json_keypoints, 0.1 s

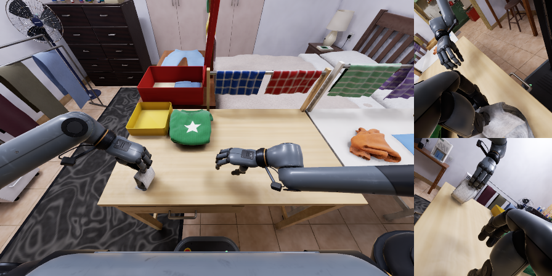R 391 -77 849, 10 35 -93, 30 88 36, 49, tips 17 14 124, 27 80 125, 6 80 125, -16 80 121. L 373 243 888, 0 0 -100, 9 100 0, 0, tips 17 -45 121, 25 -60 125, 6 -60 124, -13 -54 121. Base. Head 0 50. Camera 127 0 1351, 64 0 -77, 0 -100 0
{"right": {"points": [379.2, -118.8, 960.9, 380.5, -107.9, 836.5, 401.0, -46.5, 861.4], "thumb": [16.6, 14.0, 123.6], "index": [26.6, 80.0, 124.6], "middle": [5.6, 79.7, 124.8], "ring": [-15.6, 80.2, 121.3]}, "left": {"points": [372.5, 243.8, 1007.5, 373.6, 253.3, 887.5, 371.8, 233.4, 887.6], "thumb": [17.2, -44.6, 120.6], "index": [24.7, -60.4, 124.8], "middle": [5.6, -59.6, 124.5], "ring": [-13.2, -54.3, 121.3]}, "base": [0.0, 0.0, 0.000], "head": [-0.001, 0.872]}

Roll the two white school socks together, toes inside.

{"right": {"points": [379.2, -119.1, 960.9, 380.3, -108.1, 836.5, 401.0, -46.7, 861.5], "thumb": [16.5, 14.6, 123.5], "index": [26.4, 80.2, 124.6], "ring": [-15.4, 79.8, 121.3]}, "left": {"points": [372.6, 243.6, 1010.5, 373.7, 253.2, 890.4, 371.9, 233.3, 890.5], "thumb": [21.3, -68.8, 107.6], "index": [22.7, -41.4, 116.5], "middle": [5.6, -50.2, 120.2], "ring": [-13.3, -54.5, 121.3]}}
